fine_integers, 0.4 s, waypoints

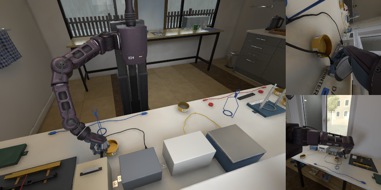R 558 -277 54, 55 1 -84, -2 100 0, 2, tips 15 28 90, 16 48 92, 5 37 55, -9 36 49, -18 34 44. Base. Camera 926 -157 616, -79 19 -58, 26 97 -4
55771,-27707,5434,-277,25611,111,225,1503,2758,9043,1563,4782,9193,524,3704,5461,-868,3561,4868,-1828,3431,4434,0,0,0

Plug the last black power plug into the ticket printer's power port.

57081,-27787,3456,-270,25579,81,0,1499,3057,8946,1631,4361,8995,524,3703,5606,-871,3489,4934,-1728,3425,4546,-3,7,0
